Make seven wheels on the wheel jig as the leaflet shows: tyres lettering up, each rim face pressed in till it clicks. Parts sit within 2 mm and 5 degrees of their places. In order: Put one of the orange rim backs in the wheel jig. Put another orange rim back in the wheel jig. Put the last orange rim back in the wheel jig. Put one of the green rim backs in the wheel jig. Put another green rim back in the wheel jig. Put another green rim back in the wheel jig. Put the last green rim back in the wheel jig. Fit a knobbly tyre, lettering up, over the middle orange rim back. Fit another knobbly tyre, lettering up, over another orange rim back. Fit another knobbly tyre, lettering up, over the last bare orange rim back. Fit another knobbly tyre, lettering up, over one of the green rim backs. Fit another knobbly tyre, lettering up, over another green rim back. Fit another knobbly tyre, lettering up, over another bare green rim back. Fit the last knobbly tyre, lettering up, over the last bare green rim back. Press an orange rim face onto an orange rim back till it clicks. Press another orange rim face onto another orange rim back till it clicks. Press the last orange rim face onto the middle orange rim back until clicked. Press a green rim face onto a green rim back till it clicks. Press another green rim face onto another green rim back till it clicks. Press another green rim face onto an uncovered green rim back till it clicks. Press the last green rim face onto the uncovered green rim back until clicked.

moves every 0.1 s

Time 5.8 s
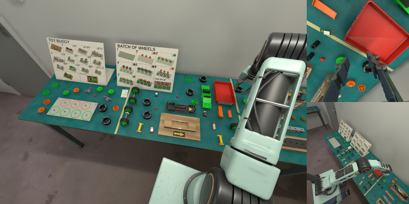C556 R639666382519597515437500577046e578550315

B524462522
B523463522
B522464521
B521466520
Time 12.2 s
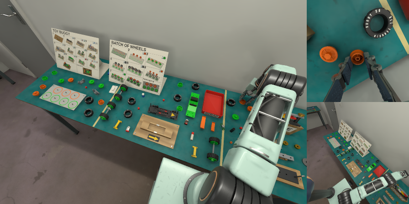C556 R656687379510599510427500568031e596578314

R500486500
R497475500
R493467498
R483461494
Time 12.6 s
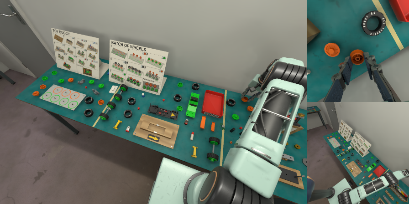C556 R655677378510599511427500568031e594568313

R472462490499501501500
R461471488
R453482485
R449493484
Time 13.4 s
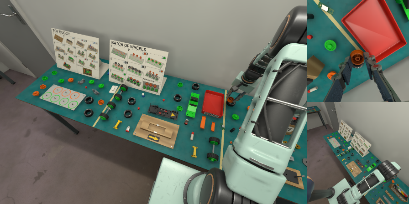C556 R617664366510599511428500569031e571533308

R448501484
R449501483
R450500483
R449500484
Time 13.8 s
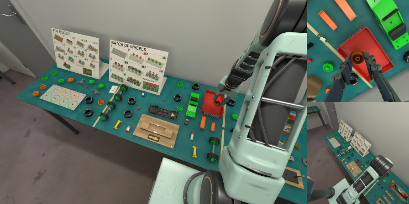C556 R595664359510599511428500569031e559525305

R448501484
R448501484
R449500484
R448500483
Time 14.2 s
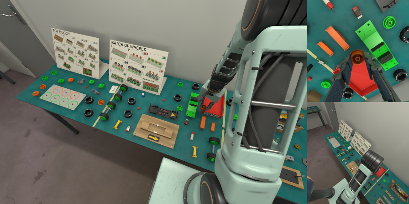C556 R572664352510599511428500569031e546520301

R448500483
R449500484
R450501483
R448501483
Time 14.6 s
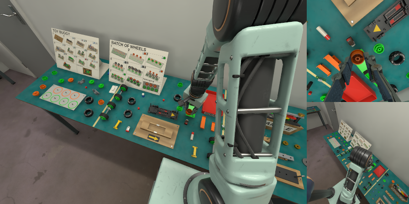C556 R549664344510599511428500569031e531517297

R449500484
R449500483
R450501484
R456502485
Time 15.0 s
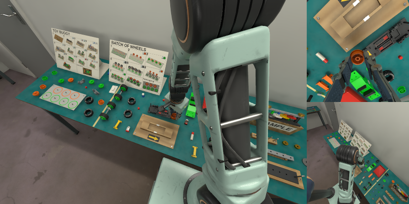C556 R527664337510599511428500569031e516516290

R465503488
R475504492499500501500
R485505496
R494503498
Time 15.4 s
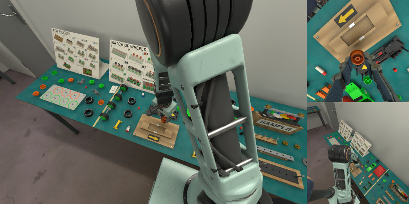C556 R516666333510599510428500569031e509517287

R498501499
hold
hold
hold
B500501500
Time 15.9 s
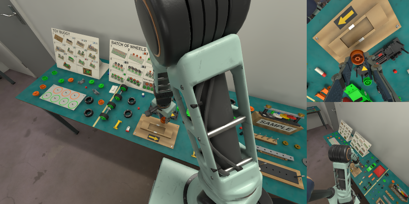C556 R515666333509599510428500569031e509517287

B500503500
B500505500
B500508500
B500510500
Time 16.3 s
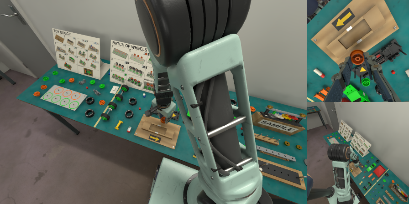C556 R515666333509599510428500569031e509517287

B500511500
B500513500
B500516500
B500518500
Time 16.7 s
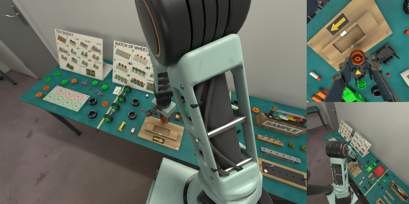C556 R515666333509599510428500569031e509517287

B500519500
B500521500
B500523500
B500525500
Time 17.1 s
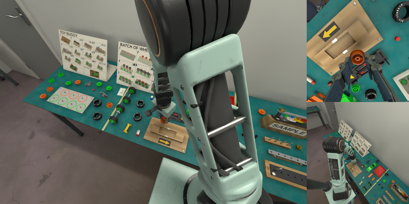C556 R515666333509599510428500569031e510517287

B500527500
B500528500
B500529500
B500531500
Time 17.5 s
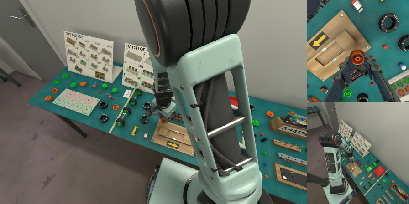C556 R515666333509599510428500569031e510517287

B500532500
B500534500
B500535500
B501536500
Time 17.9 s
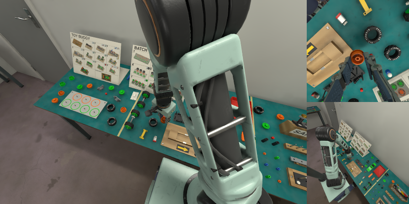C556 R515666333509599510428500569031e510517287

B501536500
B500537500
B500538500
B500539500
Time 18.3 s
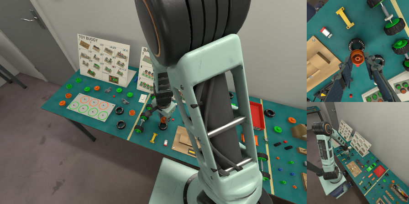C556 R515666333509599510428500569031e511517287

B500539500
B500540500
B500540500
B500540500
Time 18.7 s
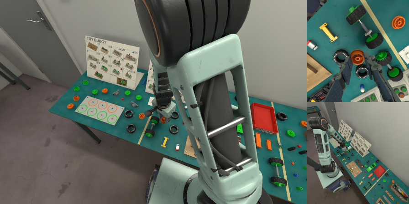C556 R515666333509599510428500569031e511517287

B500541500
B500541500
B500540500
B500540500
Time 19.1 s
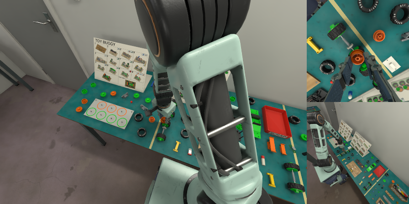C556 R515666333509599510428500569031e510517287

B500540499
B501539499
B501539500
B500537501
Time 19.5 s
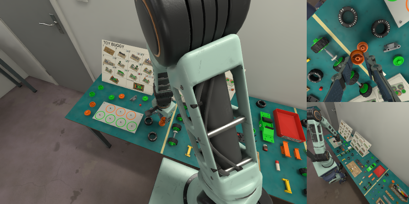C556 R515666333509599510428500569031e510517287

B500537500
B500536500
B500535500
B500534500
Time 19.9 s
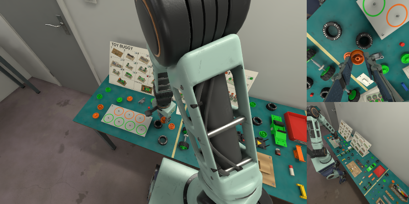C556 R515666333509599510428500569031e510517287

B500533500
B500532500
B500530500
B500528500
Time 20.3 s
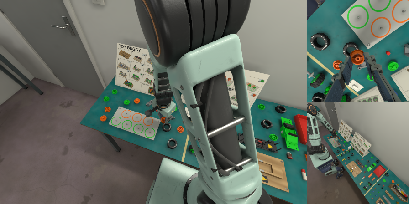C556 R515666333509599510428500569031e510517287

B500527500
B500526500
B500524500
B500522500
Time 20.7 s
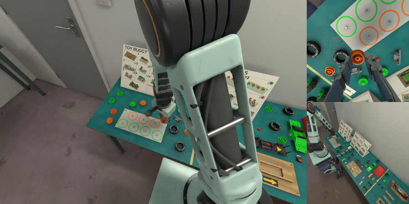C556 R515666333509599510428500569031e510517287

B500520500
B500518500
B500517500
B500515500
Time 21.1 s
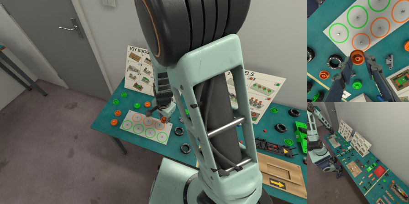C556 R515666333509599510428500569031e509517287

B500513500
B500510500
B500508500
B500506500
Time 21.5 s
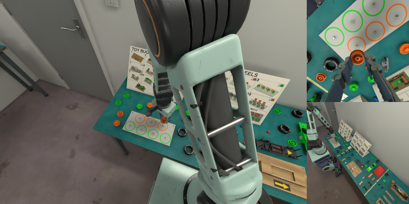C556 R515666333509599510428500569031e509517287

B500504500
hold
hold
R501505500
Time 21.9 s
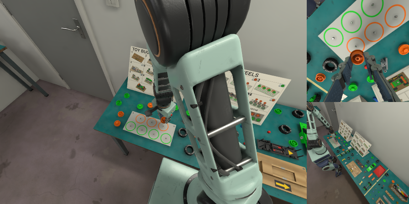C556 R515666333509599510428500569031e508517288

R502512500
R502521500
R501526500
R500522500
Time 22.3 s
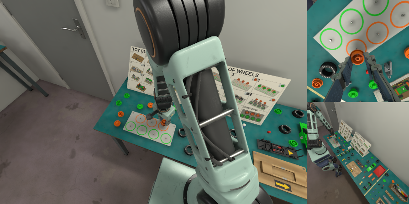C556 R516675333509599510428500569031e507522294

R500514500
R500506500
hold
hold
R499503498
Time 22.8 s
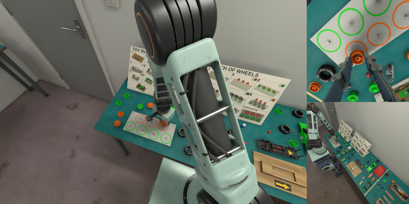C556 R516678333509599510427500569031e507525297

R499506497
R499506497
R500506498
R500507500
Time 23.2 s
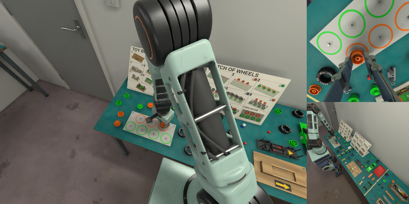C556 R516680332509599510428500569031e506527299

R500508500
R500508500
R500507500
R500505500
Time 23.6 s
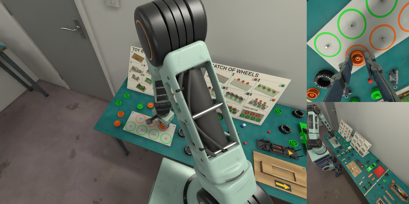C556 R516684332509599510428500569031e506529301

hold
hold
R500501500500500500514
hold
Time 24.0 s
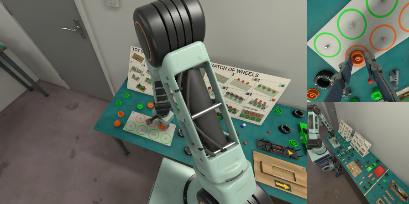C556 R516684332509599510428500569031e506530302

hold
hold
hold
hold
